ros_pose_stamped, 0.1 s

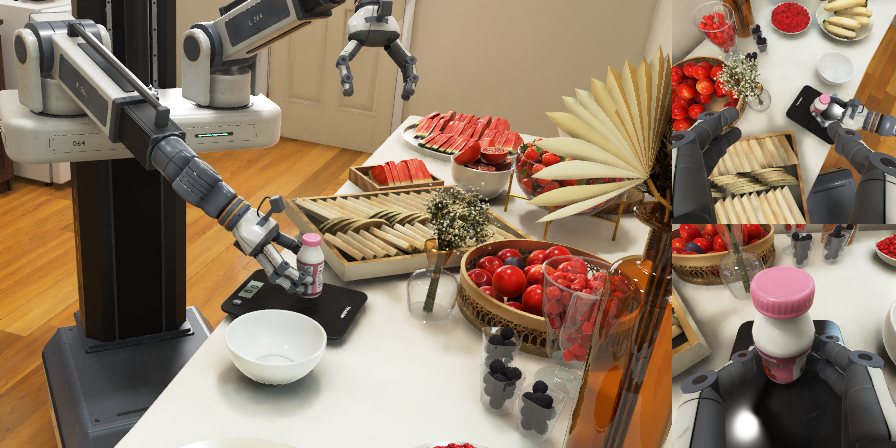R 659 127 830, 57 62 -54, 74 -67 1, 35, tips 0 -27 145, 12 24 147, -12 26 147. L 564 283 1124, 61 -15 -78, -24 -97 0, 89, tips 0 54 146, 12 -53 147, -12 -52 147. Camera 1686 -373 1437, -81 43 -41, 44 90 8
right_pose: {position: {x: 0.6591, y: 0.1270, z: 0.8295}, orientation: {x: -0.800, y: -0.358, z: -0.442, w: 0.191}}
right_gripper: {position: 0.0347}
right_thumb: {thumb_x: 0.0000, thumb_y: -0.0268, thumb_z: 0.1453}
right_index: {index_x: 0.0115, index_y: 0.0239, index_z: 0.1466}
right_middle: {middle_x: -0.0115, middle_y: 0.0261, middle_z: 0.1469}
left_pose: {position: {x: 0.5639, y: 0.2832, z: 1.1237}, orientation: {x: 0.937, y: -0.114, z: 0.328, w: 0.039}}
left_gripper: {position: 0.0895}
left_thumb: {thumb_x: 0.0000, thumb_y: 0.0538, thumb_z: 0.1456}
left_index: {index_x: 0.0115, index_y: -0.0530, index_z: 0.1468}
left_middle: {middle_x: -0.0115, middle_y: -0.0525, middle_z: 0.1467}

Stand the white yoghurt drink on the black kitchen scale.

right_pose: {position: {x: 0.6588, y: 0.1273, z: 0.8252}, orientation: {x: -0.799, y: -0.360, z: -0.444, w: 0.186}}
right_gripper: {position: 0.0198}
right_thumb: {thumb_x: 0.0000, thumb_y: -0.0158, thumb_z: 0.1425}
right_index: {index_x: 0.0115, index_y: 0.0157, index_z: 0.1445}
right_middle: {middle_x: -0.0115, middle_y: 0.0170, middle_z: 0.1448}
left_gripper: {position: 0.0901}
left_thumb: {thumb_x: 0.0000, thumb_y: 0.0542, thumb_z: 0.1455}
left_index: {index_x: 0.0115, index_y: -0.0534, index_z: 0.1467}
left_middle: {middle_x: -0.0115, middle_y: -0.0533, middle_z: 0.1467}
